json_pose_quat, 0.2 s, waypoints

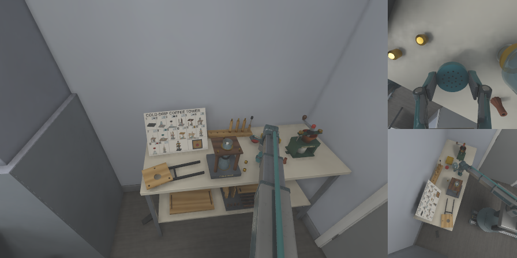R 733 -357 57, 0 0 -100, 64 -77 0, 56. Camera 40 160 921, 76 -9 -64, -11 -99 0
{"arm": {"position": [0.733, -0.357, 0.057], "rotation": [0.000, -0.940, -0.341, -0.001], "gripper": 0.056}}

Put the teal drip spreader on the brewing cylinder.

{"arm": {"position": [0.733, -0.352, 0.116], "gripper": 0.047}}
